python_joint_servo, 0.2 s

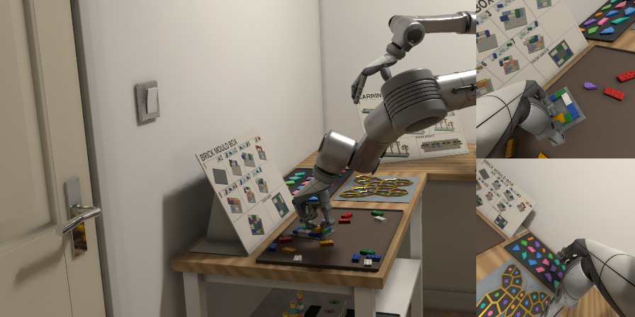R joints 35 103 -27 112 -93 58 -149, 526 -421 297, 0 0 -100, 100 0 0, 104, tips 9 -10 133, 25 112 135, 7 113 135, -11 113 131. L joints 75 46 -98 101 51 -44 71, 662 91 28, -18 -1 -98, -92 36 16, 2, tips 17 -37 122, 19 -63 123, 7 -47 72, -11 -44 64. Torso joints 722. Camera 469 1637 528, 24 -95 -19, -97 -23 -6
right.servo_j([0.610, 1.800, -0.479, 1.959, -1.615, 1.012, -2.608])
right.gripper.move(0.104)
right.move_thumb(0.009, -0.010, 0.133)
right.move_index(0.025, 0.112, 0.135)
right.move_middle(0.007, 0.113, 0.135)
right.move_ring(-0.011, 0.113, 0.131)
left.servo_j([1.317, 0.802, -1.716, 1.764, 0.886, -0.768, 1.244])
left.gripper.move(0.002)
left.move_thumb(0.017, -0.037, 0.122)
left.move_index(0.019, -0.063, 0.123)
left.move_middle(0.007, -0.047, 0.072)
left.move_ring(-0.011, -0.044, 0.064)
torso.move(0.722)

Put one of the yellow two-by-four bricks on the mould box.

right.servo_j([0.611, 1.799, -0.479, 1.959, -1.615, 1.013, -2.607])
left.servo_j([1.313, 0.809, -1.716, 1.772, 0.881, -0.768, 1.247])
left.gripper.move(0.000)
left.move_thumb(0.018, -0.042, 0.120)
left.move_index(0.020, -0.060, 0.122)
left.move_middle(0.007, -0.047, 0.071)
left.move_ring(-0.011, -0.045, 0.063)
